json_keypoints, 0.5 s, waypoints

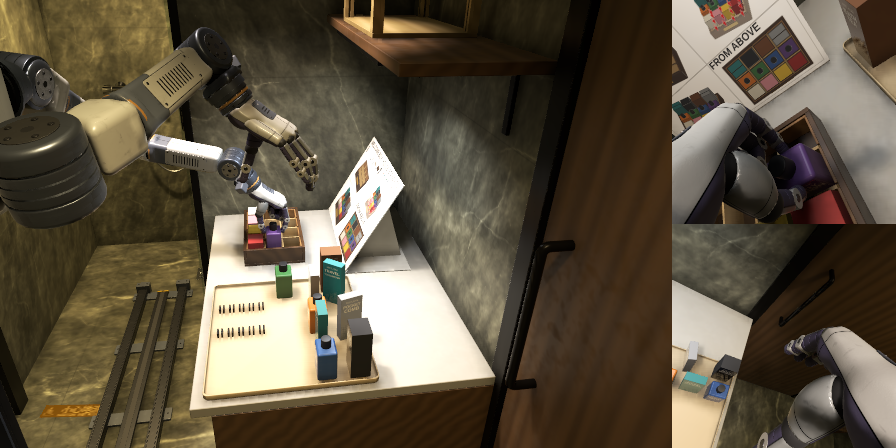R 587 91 446, 0 0 -100, 100 0 0, 96, tips 15 -12 123, 21 106 124, 4 106 125, -13 107 122, -28 104 102. L 480 545 98, -3 -1 -100, -96 -27 3, 23, tips 15 -21 124, 15 -72 125, 6 -45 62, -10 -43 56, -22 -42 51. Base. Camera 743 -685 772, -6 88 -47, 100 8 1
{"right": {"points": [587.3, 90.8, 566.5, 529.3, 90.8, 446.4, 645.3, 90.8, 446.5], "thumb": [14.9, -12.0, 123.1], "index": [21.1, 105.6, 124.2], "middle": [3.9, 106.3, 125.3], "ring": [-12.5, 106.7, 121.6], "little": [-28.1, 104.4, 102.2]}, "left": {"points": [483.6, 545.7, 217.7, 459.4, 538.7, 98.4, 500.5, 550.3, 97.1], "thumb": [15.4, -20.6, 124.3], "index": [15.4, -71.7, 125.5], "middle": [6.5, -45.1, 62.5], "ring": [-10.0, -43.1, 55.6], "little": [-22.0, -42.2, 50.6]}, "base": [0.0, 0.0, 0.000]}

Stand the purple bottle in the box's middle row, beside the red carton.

{"right": {"points": [587.0, 90.7, 566.6, 529.1, 90.7, 446.6, 645.1, 90.7, 446.7]}, "left": {"points": [483.6, 545.1, 204.1, 467.0, 540.8, 84.5, 493.4, 547.9, 83.7], "thumb": [16.8, -37.2, 120.7], "index": [17.2, -55.2, 121.5], "middle": [6.5, -45.1, 62.4], "ring": [-10.4, -42.5, 55.8], "little": [-21.7, -42.2, 50.5]}, "base": [-0.1, 0.5, 0.000]}
